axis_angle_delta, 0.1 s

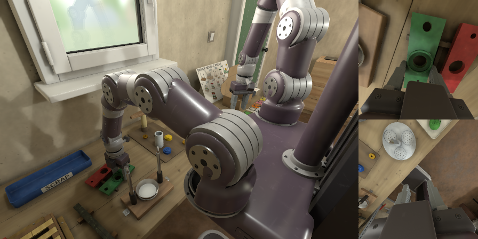R 248 -327 273, 0 0 -100, -60 -80 0, 42. L 519 179 30, 0 -1 -100, 97 26 0, 56. Base. Camera -37 414 666, 56 -63 -53, -74 -67 1

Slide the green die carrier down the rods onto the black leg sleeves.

right position: 0.0 0.0 0.0
left position: -0.4 -0.1 2.7; rotation: 0.03 0.14 -0.99 0.5; gripper: 4.5
base: 0.0 0.0 0.0
